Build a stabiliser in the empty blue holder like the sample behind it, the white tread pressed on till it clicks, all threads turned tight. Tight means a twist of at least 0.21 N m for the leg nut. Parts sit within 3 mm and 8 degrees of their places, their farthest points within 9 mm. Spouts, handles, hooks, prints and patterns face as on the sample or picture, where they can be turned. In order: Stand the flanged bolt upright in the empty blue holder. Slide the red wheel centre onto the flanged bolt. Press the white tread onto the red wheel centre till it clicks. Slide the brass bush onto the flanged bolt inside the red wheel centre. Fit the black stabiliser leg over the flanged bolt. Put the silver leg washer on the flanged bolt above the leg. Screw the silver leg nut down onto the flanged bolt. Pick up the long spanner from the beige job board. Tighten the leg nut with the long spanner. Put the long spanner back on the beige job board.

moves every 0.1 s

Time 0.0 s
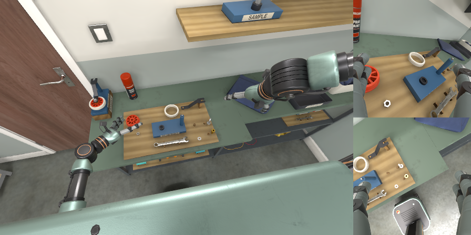C558 R569609335504591541596507474126t500425646i512574647m488574647e619505279 L441655339555524580581461456126t500575645i512426647m488426647e424625216

R500499499 L500499499
B500498500
B502491498
B503482496
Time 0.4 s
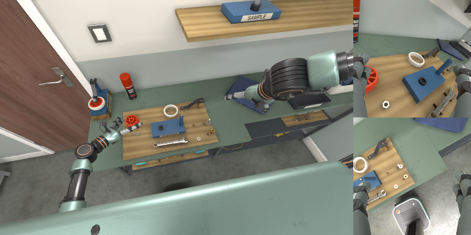C558 R569608335505591541596507474126t500425646i512574647m488574647e620504280 L441655340555524580581461456126t500575645i512426647m488426647e425625217

B505472495
B506464494
B508456492
B509448490
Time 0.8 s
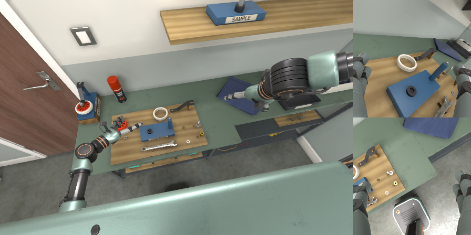C558 R569609335505591541596507474126t500425646i512574647m488574647e617505279 L441655340555524580581461456126t500575645i512426647m488426647e423625215

B510443489
B510439489
B511436488
B511433487
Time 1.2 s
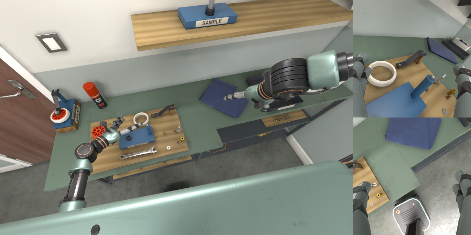C558 R569609335504591541596507474126t500425646i512574647m488574647e619504280 L441655339555524580581461456126t500575645i512426647m488426647e425624216

B512432487
B512430487
B512432487
B511436488
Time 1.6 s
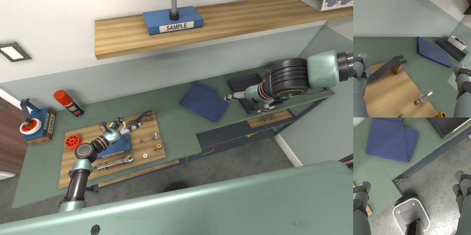C558 R569609335504591541596507474126t500425646i512574647m488574647e614504278 L441655339555524580581462456126t500575645i512426647m488426647e420624214

B510439488
B509443489
B509449490
B508456492
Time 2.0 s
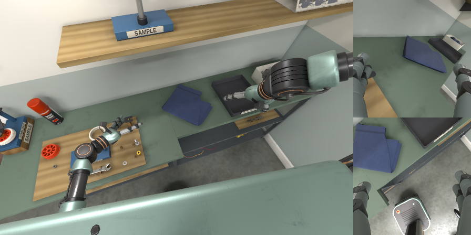C558 R568609335504591541596507474126t500425646i512574647m488574647e615504279 L440655339555524580581462456126t500575645i512426647m488426647e421624215

B507463493
B505471495
B503480496
B502490498
